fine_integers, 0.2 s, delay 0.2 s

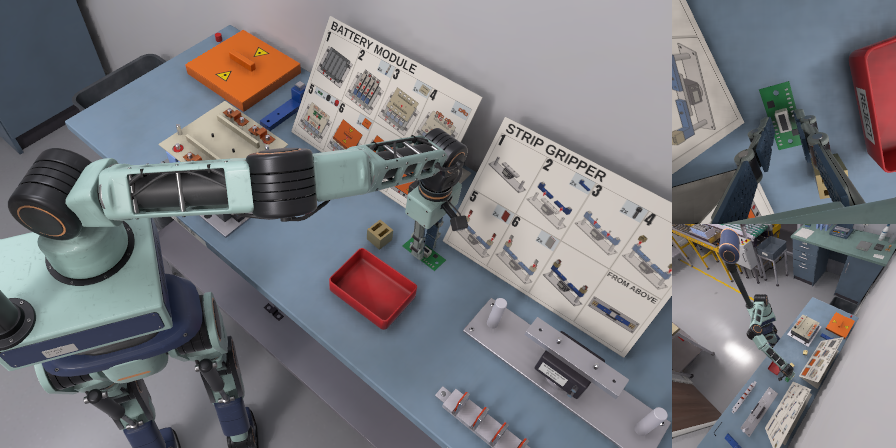R -13 -628 879, -1 0 -100, -46 89 0, 30. Base. Camera -651 -237 1914, 58 -17 -80, -30 -96 0
-1334,-62757,87934,7406,-30439,-1,2980,0,0,0

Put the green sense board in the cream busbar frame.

-1319,-62754,87939,7412,-30443,7,662,1,0,3
